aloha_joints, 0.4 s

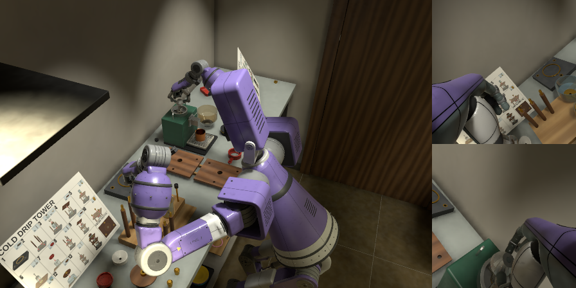R joints 105 50 -35 54 72 -83 -27, 639 -440 246, -1 1 -100, 94 34 0, 19, tips 17 23 107, 17 69 108, 6 45 63, -11 43 56. L joints 108 59 -24 125 85 -115 44, 419 250 384, 0 0 -100, -99 15 0, 43, tips 15 -18 124, 24 -75 126, 6 -76 125, -10 -40 66. Torso joints 366. Base. Camera -170 977 1313, 30 -71 -64, -92 -40 1
[1.888, 1.031, -0.418, 2.177, 1.479, -2.014, 0.772, 0.44, 0.015, -0.018, 0.124, 0.024, -0.075, 0.126, 0.006, -0.076, 0.125, -0.010, -0.040, 0.066, 1.829, 0.878, -0.609, 0.941, 1.251, -1.453, -0.463, 0.20, 0.017, 0.023, 0.107, 0.017, 0.069, 0.108, 0.006, 0.045, 0.063, -0.011, 0.043, 0.056, 0.366, 0.000, 0.000, 0.000]

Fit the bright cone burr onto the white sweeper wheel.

[1.887, 1.033, -0.417, 2.178, 1.481, -2.013, 0.772, 0.44, 0.015, -0.019, 0.124, 0.024, -0.075, 0.126, 0.006, -0.076, 0.125, -0.010, -0.040, 0.066, 1.866, 0.828, -0.624, 0.787, 1.184, -1.382, -0.488, 0.04, 0.015, 0.032, 0.103, 0.019, 0.058, 0.103, 0.006, 0.045, 0.063, -0.011, 0.043, 0.055, 0.366, 0.000, 0.000, 0.000]
